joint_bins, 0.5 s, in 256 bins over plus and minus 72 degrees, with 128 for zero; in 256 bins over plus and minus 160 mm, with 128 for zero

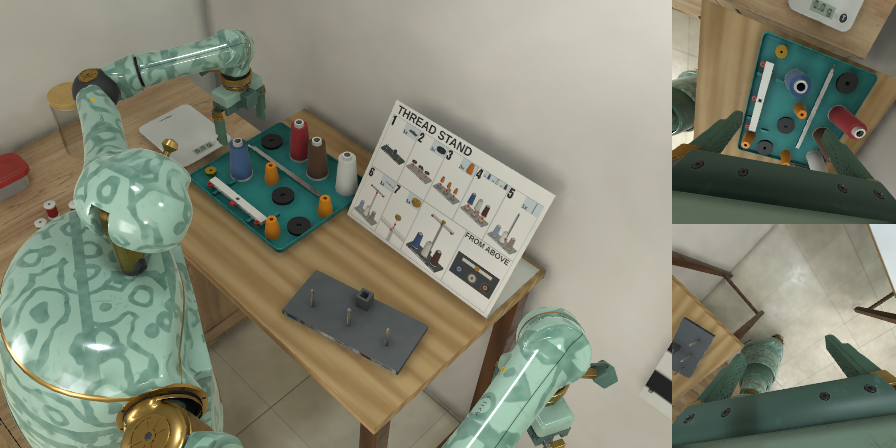R joints 119 50 -88 77 -136 143 153, 530 -355 326, 0 0 -100, 0 -100 0, 110. L joints 74 98 -58 100 135 -119 -15, 350 566 196, 0 0 -100, 86 52 0, 110. Torso joints 309. Base. Camera 140 -711 1236, 22 65 -73, 95 -32 0

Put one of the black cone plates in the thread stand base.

128 128 128 128 128 128 128 255 128 128 128 128 128 128 127 255 128 124 144 125
